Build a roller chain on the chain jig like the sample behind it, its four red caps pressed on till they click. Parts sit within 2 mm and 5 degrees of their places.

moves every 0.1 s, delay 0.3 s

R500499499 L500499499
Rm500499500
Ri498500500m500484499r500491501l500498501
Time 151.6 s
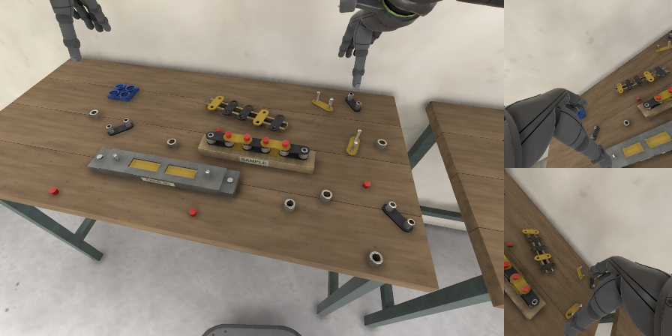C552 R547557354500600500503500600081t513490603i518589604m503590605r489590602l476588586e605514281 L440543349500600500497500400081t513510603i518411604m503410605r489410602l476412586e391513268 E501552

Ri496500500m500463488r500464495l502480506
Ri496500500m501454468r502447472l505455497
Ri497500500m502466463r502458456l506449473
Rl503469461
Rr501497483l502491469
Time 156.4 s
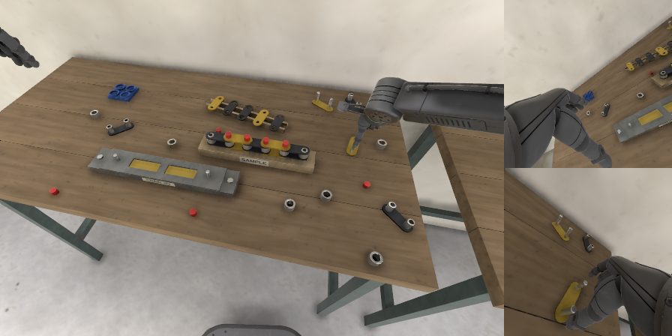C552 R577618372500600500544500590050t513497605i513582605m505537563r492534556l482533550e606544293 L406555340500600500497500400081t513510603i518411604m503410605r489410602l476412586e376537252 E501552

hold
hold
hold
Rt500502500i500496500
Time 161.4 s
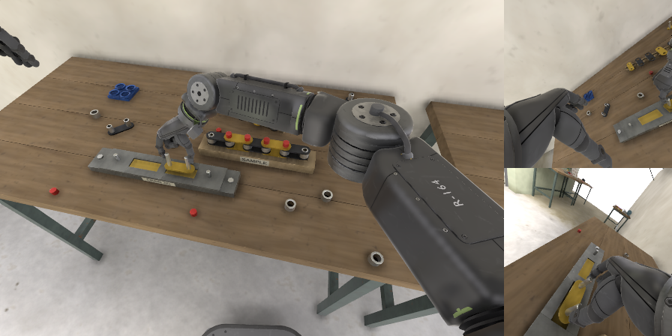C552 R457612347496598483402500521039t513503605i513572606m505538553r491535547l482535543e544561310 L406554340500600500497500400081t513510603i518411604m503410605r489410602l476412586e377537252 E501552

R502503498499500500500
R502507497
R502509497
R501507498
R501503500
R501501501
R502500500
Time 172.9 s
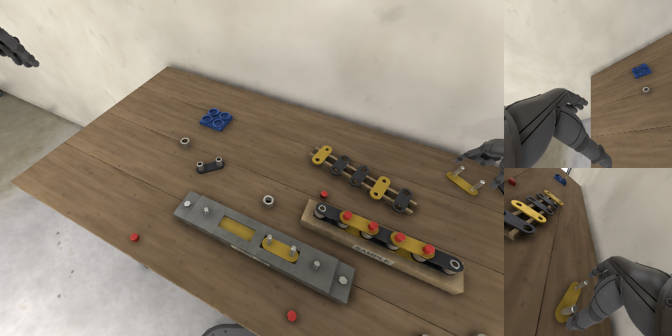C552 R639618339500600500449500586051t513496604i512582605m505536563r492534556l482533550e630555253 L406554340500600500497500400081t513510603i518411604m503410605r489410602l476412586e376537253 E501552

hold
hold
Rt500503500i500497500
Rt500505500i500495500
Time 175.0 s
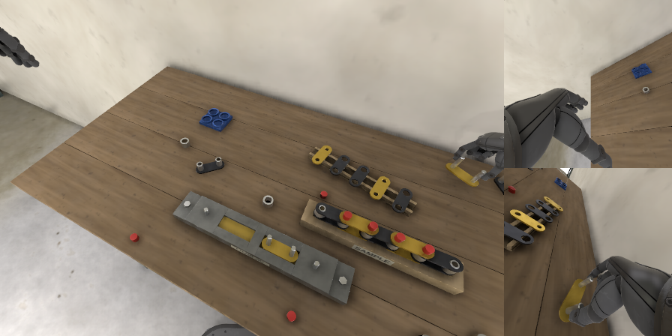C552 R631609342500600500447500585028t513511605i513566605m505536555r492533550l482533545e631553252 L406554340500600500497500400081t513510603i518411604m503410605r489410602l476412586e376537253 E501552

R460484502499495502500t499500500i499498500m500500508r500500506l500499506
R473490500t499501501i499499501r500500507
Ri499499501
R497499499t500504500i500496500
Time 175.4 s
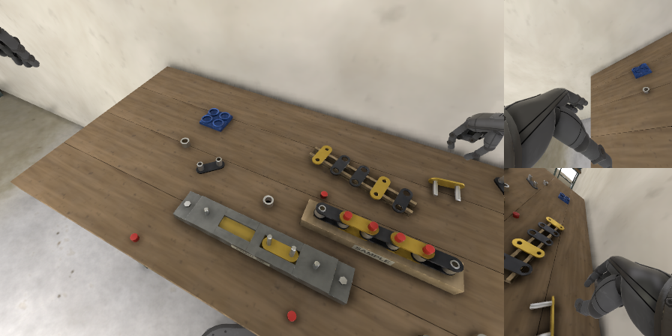C552 R618600344498600499442500582012t513522603i513556604m505537555r492534550l482533545e631551253 L406554340500600500497500400081t513510603i518411604m503410605r489410602l476412586e376537253 E501552

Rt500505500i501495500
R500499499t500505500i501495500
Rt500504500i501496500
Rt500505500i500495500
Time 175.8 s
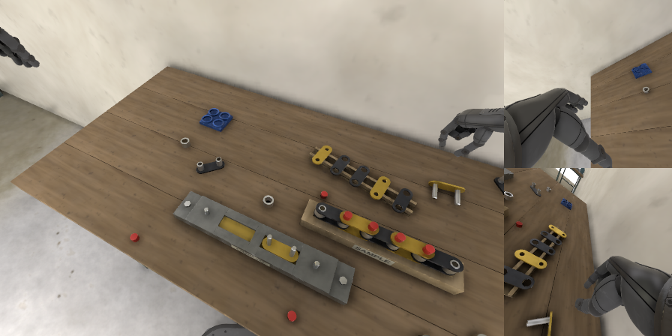C552 R615600344498600498442500581010t513523605i513554605m505537562r492534555l482532550e631551253 L406554340500600500497500400081t513510603i518411604m503410605r489410602l476412586e376537253 E501552

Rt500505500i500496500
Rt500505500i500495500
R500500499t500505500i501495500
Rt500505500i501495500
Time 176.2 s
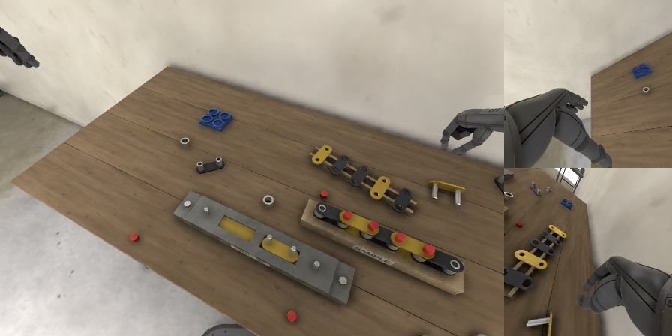C552 R615599344498600498442500581001t513529605i513549605m505537562r492534555l482532550e631551253 L406554340500600500497500400081t513510603i518411604m503410605r489410602l476412586e376537253 E501552

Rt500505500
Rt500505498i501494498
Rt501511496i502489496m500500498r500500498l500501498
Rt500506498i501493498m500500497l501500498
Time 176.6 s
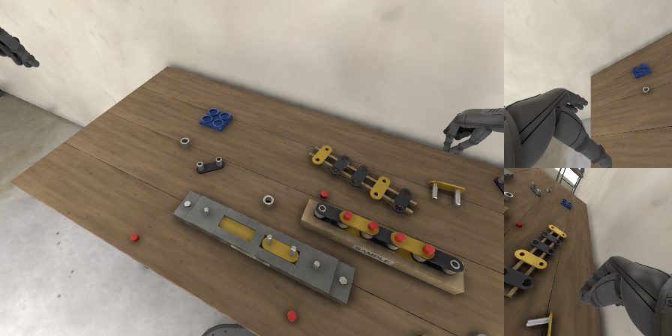C552 R615599344498600498442500581000t513534605i514545606m505537562r492534555l482532550e631551253 L406554340500600500497500400081t513510603i518411604m503410605r489410602l476412586e376537253 E501552

R501498495501499499500t500503499i500497499
R502496487502497497500t499488502i498512502m500499500l501500500
R504495477506493492500t500469501i498531501m500500502r500500501l500500501
R506495468511487486500t500464499i498537499m500500503r500500502
R506499464516483482500l500500501
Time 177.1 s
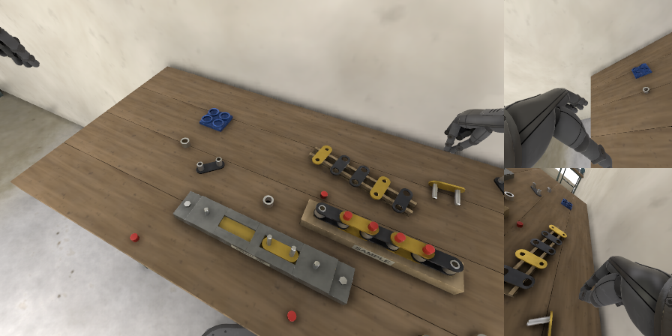C552 R615599342499600499441500580000t512533605i514545606m505537559r492534554l483533548e631551251 L406554340500600500497500400081t513510603i518411604m503410605r489410602l476412586e376537253 E501552

R506506464519480481500t500487498i500512498l500500501
R505516467521479482500
R505525473522479483500l500500501
R504532478523479484500
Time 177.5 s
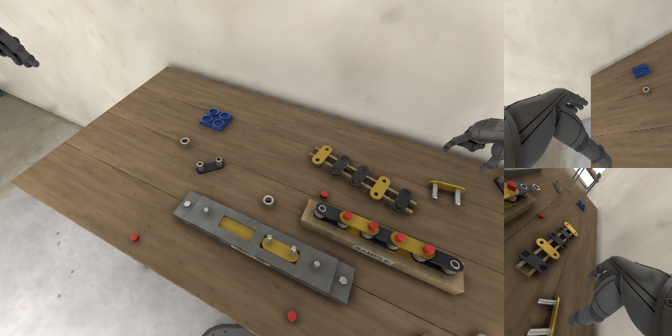C552 R618599332516597517428500569048t512498604i512581605m505537562r492534555l482533549e633550237 L406554340500600500497500400081t513510603i518411604m503410605r489410602l476412586e376537253 E501552

R503536483525479485500
R503536485523481487500
R503533488519485491500
R503527491513490494500
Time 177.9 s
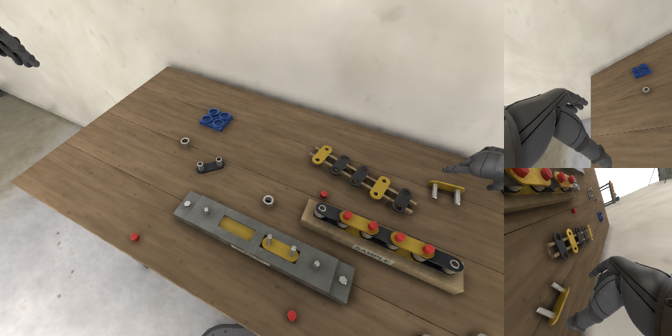C552 R619608325526584548412500548050t513497604i513582605m505537562r492534556l482533550e632550224 L406554341500600500497500400081t513510603i518411604m503410605r489410602l476412586e376537253 E501552

R502519495
R500511498
R500504499
hold
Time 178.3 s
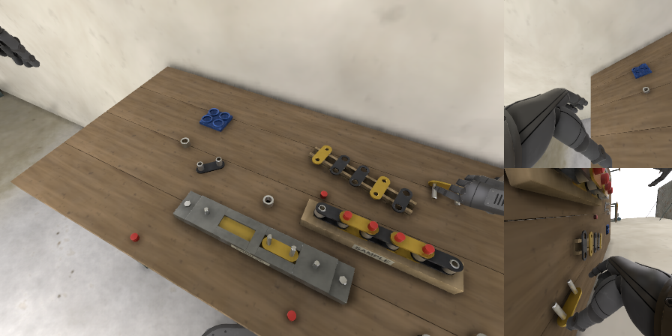C552 R620618323524572565406500535050t513497604i513582605m505537562r492534556l482533550e631554221 L406554341500600500497500400081t513510603i518411604m503410605r489410602l476412586e376537253 E501552

hold
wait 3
R501505504500499500500
R503510508
R505515513
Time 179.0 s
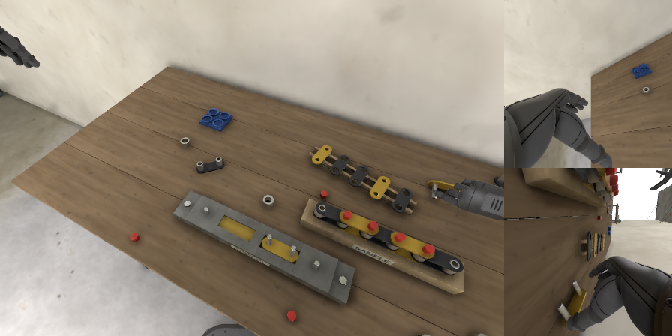C552 R620619322524571566406500535050t513497604i513582605m505537562r492534556l482533550e631554221 L406554341500600500497500400081t513510603i518411604m503410605r489410602l476412586e376537253 E501552

R506517514500499500500
R505515513
R504511509
R502505505
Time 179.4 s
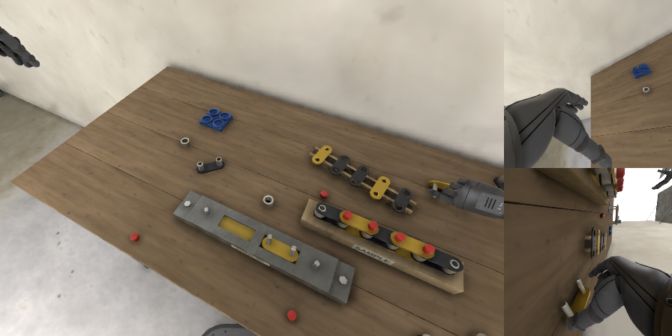C552 R621623326524571566406500534050t513497604i513582605m505537562r492534556l482533550e632555224 L406554341500600500497500400081t513510603i518411604m503410605r489410602l476412586e376537253 E501552

hold
hold
hold
Rt500506500i500495500
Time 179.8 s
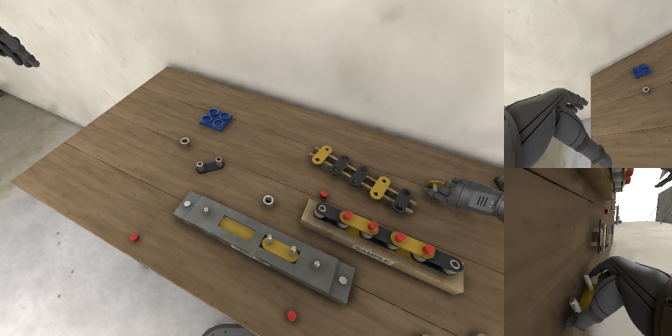C552 R623627329523571566406500533050t513497604i513582605m505537562r492534556l482533550e632556231 L406554341500600500497500400081t513510603i518411604m503410605r489410602l476412586e376537253 E501552

hold
Rt500505500i500495500
Rt500505500i500495500
Rt500505500i500495500
Rt500505500i500495500
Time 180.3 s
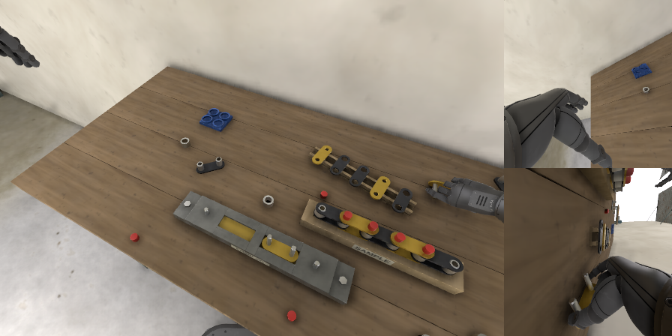C552 R623627329523571566406500533042t513502604i513577605m505537562r492534556l482533550e632556231 L406554341500600500497500400081t513510603i518411604m503410605r489410602l476412586e376537253 E501552

Rt500503500i500497500
Rt500509500i500492500m500500498r500500498l500500498
Rt501514500i501486500m500500497
Rr500500497l501500498
R500495499t501515499i501485499m500500497l501500498
R500487499r500500498
R500481500496504501500m500500497r500500498l500500498
R501480500488510505500t500515499r500500498l500500498
R502482501481517509500
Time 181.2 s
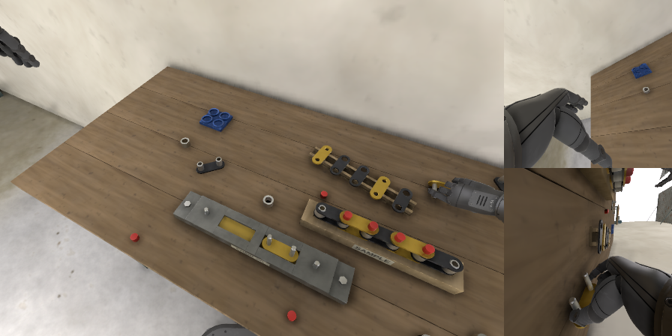C552 R623626329523571566406500533037t513505604i513573605m505537559r492534552l483533547e632556230 L406554341500600500497500400081t513510603i518411604m503410605r489410602l476412586e376537253 E501552

R502486502477522512500m500500498r499500498l500500498
R503489503476524514500
R504491503476524516500
R505492502478524518500t499515499m500501498r500501498l500501499
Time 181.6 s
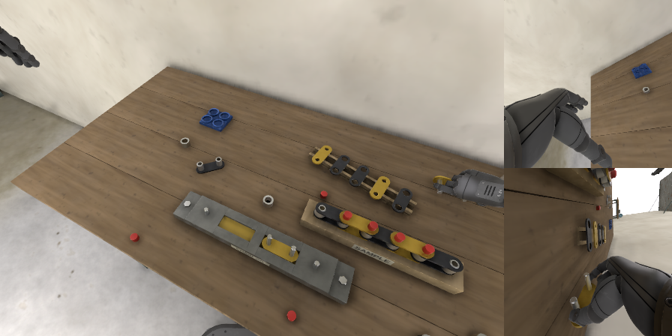C552 R623620329525582552410499545037t513505604i512573605m505537556r492534550l483533545e633553231 L406554341500600500497500400081t513510603i518411604m503410605r489410602l476412586e376537253 E501552

R505493502479524520500
R506494501480524521500
R507495501482524522500
R508496500484524523500
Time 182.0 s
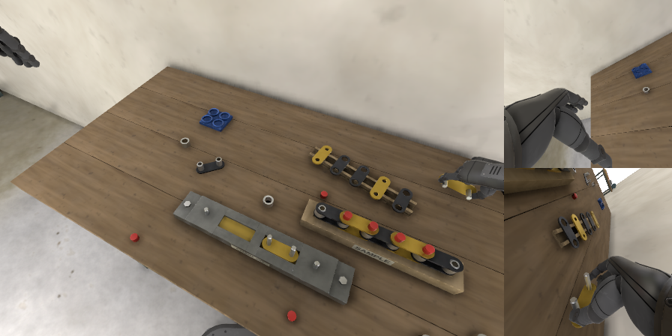C552 R624618329518596520427500568038t513505604i512573605m505537554r492534548l482533544e633552236 L406554341500600500497500400081t513510603i518411604m503410605r489410602l476412586e376537253 E501552

R509498499485524524500
R510499499487523525500
R510500498489523526500
R510501498491523527500
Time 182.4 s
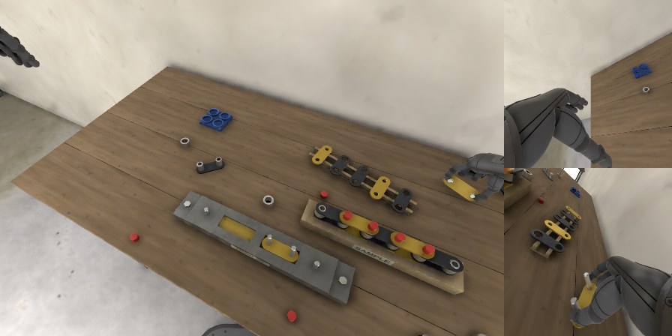C552 R626617329494600497449500586038t512505604i512573605m505538553r492534548l482534543e632552241 L406554340500600500497500400081t513510603i518411604m503410605r489410602l476412586e376537253 E501552

R510503498493524528500
R509507497495521525500
R507513497498516518500
R504516498499510511500t502515499r500501499l500501500
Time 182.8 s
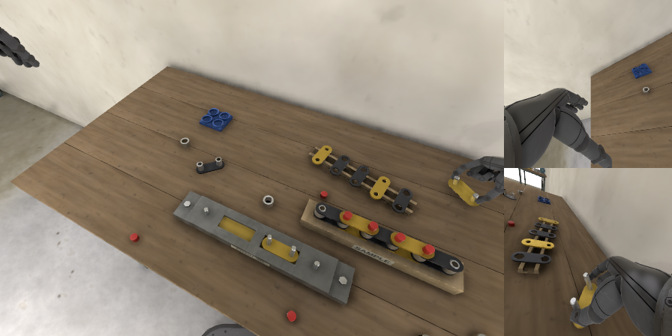C552 R628617328465593490472500596038t512505604i512573605m505538553r492534548l482534543e632553244 L406554340500600500497500400081t513510603i518411604m503410605r489410602l476412586e376537253 E501552

R502514499
R500509499
hold
hold
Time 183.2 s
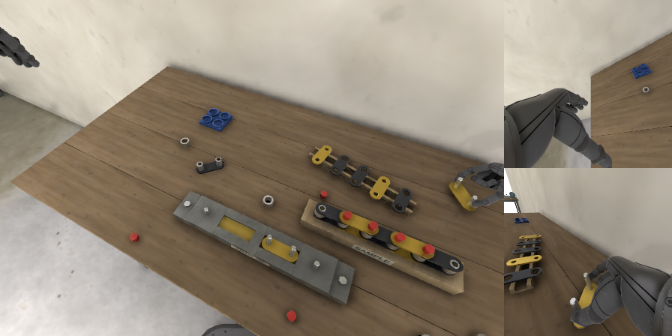C552 R630621328441580496493500600038t512505604i512573605m505538553r492535547l482534543e632555246 L406554340500600500497500400081t513510603i518411604m503410605r489410602l476412586e376537253 E501552

hold
hold
R499502499500499500500t500507500i500493500
Rt499500500i499500500
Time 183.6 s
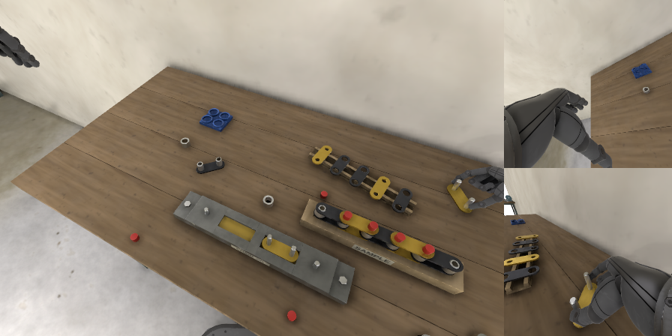C552 R630622328440580496494500600038t513505604i513573605m505538553r492535547l482535543e632556247 L406554341500600500497500400081t513510603i518411604m503410605r489410602l476412586e376537253 E501552

Rt500499500i500501500
R498500499t500499500i500501500
R499498499t501498500i501502500
R500496499t500497500i500503500
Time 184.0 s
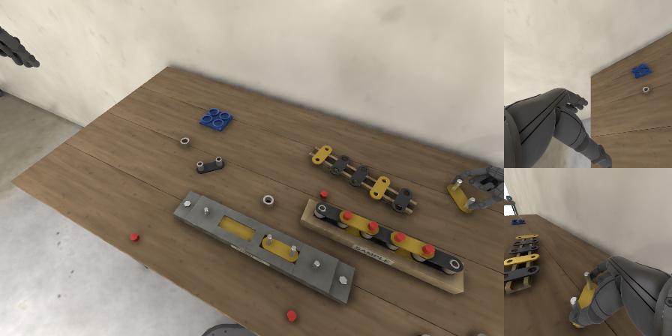C552 R630623328440580496494500600039t513504604i512574605m505538553r492535547l482535543e632556247 L406554341500600500497500400081t513510603i518411604m503410605r489410602l476412586e376537253 E501552

R503492499t500493500i500507500m500499503r500500502l500500501
R507487500m500499506r500499503l500499504
R510482500m500499506r500499506
R512479500t500499500m500500505
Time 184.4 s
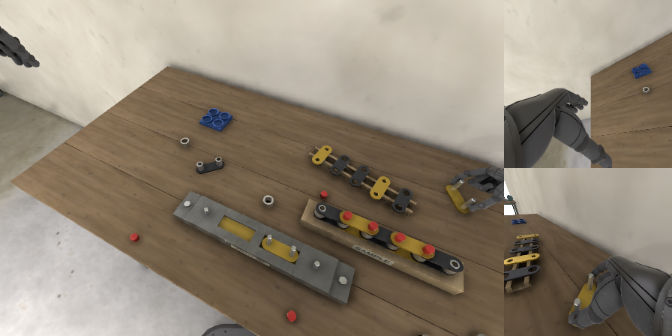C552 R630623328440580496493500600043t513502604i513577605m505538553r492535547l482535543e632556247 L406554340500600500497500400081t513510603i518411604m503410605r489410602l476412586e376537253 E501552

R510482500m500500504
R507487499r500500502l500500501
R504492499
R502496499r500500502l500500501
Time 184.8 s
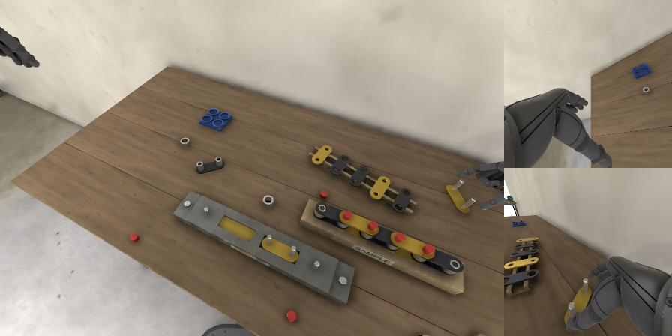C552 R633617328440580496493500600051t512496604i512583605m505536560r492534553l482534547e632555246 L406554340500600500497500400081t513510603i518411604m503410605r489410602l476412586e376537253 E501552

Rl501499502
Rl501499502
hold
hold
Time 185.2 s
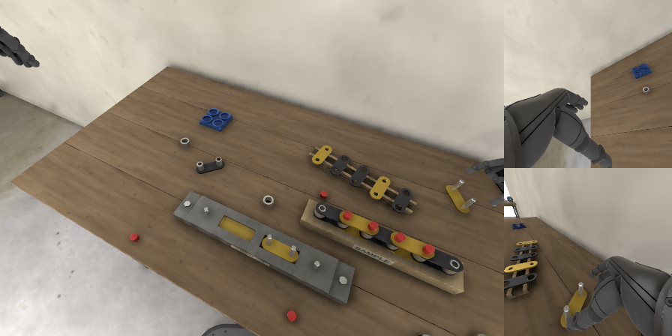C552 R635614328440580496493500600051t512496604i512583605m505536562r492534554l481534548e632554246 L406554341500600500497500400081t513510603i518411604m503410605r489410602l476412586e376537253 E501552

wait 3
R497496499500501494500
R494492499500502487500
R491490498501502478500
R489490498501503472500
R488492499502503469500
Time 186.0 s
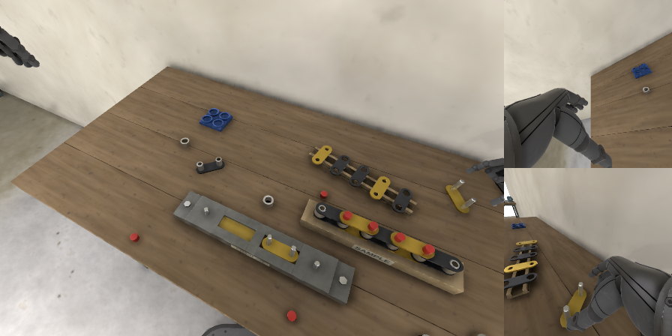C552 R635614328441581496493500600051t512496604i512583605m505536562r492534555l482533550e632554245 L406554340500600500497500400081t513510603i518411604m503410605r489410602l476412586e376537253 E501552

R487495499502503468500
R488499500502502470500
R489503500501502474500
R493504500501502483500
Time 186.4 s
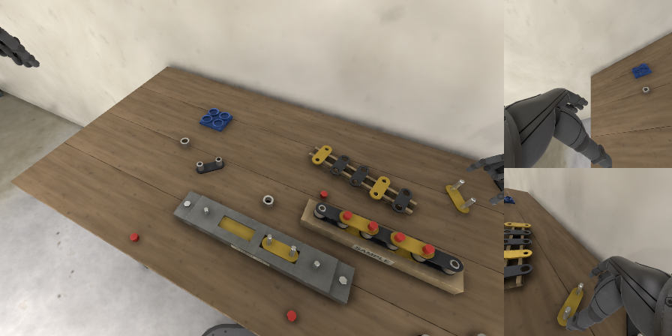C552 R632612328472596498498501600051t512496604i512583605m505536562r492534555l482533550e633551234 L406554341500600500497500400081t513510603i518411604m503410605r489410602l476412586e376537253 E501552

R496505499
R499504499
R500502499
hold
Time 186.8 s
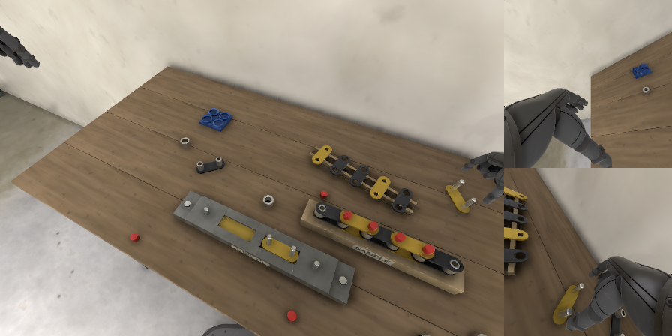C552 R630613328499600500500500600051t512496604i512583605m505536562r492534555l482533550e633551233 L406554341500600500497500400081t513510603i518411604m503410605r489410602l476412586e376537253 E501552

hold
hold
hold
hold
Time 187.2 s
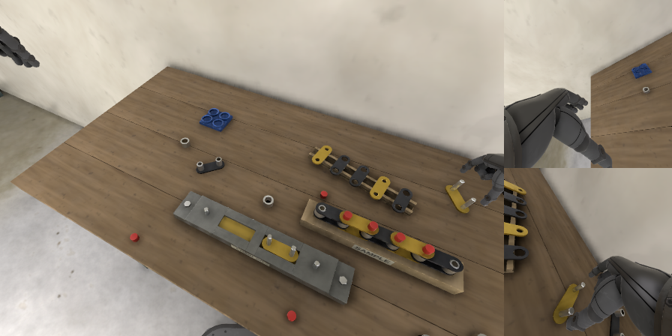C552 R630614328500600500501500600051t512496604i512583605m505536562r492534555l482533550e633551233 L406554341500600500497500400081t513510603i518411604m503410605r489410602l476412586e376537253 E501552

hold
R500508499
R500517499
R500521499
R500518499
R501510499
hold
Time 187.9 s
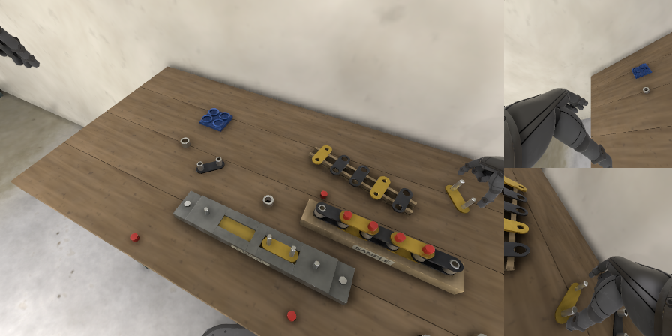C552 R630618328500600500500500600051t512496604i512583605m505536562r492534555l482533550e633551234 L406554341500600500497500400081t513510603i518411604m503410605r489410602l476412586e376537253 E501552

R500501498
hold
hold
Rt500503500i500496500
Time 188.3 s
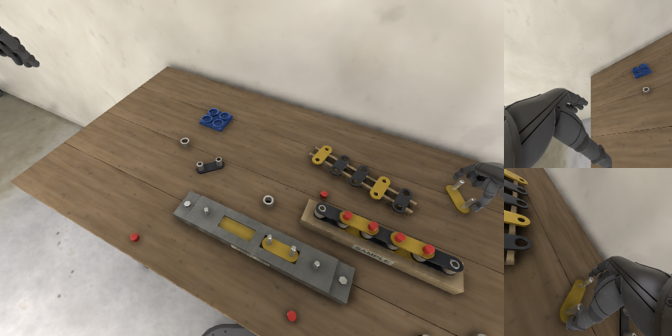C552 R630621328500600500501500600051t512496604i512583605m505536562r492534555l482533550e633551235 L406554341500600500497500400081t513510603i518411604m503410605r489410602l476412586e376537253 E501552

Rt500506500i500494500
Ri500494500
Rt500505500i500494500
Rt500505500i500494500
Rt500505500i500499500
Rt500503500i500497500
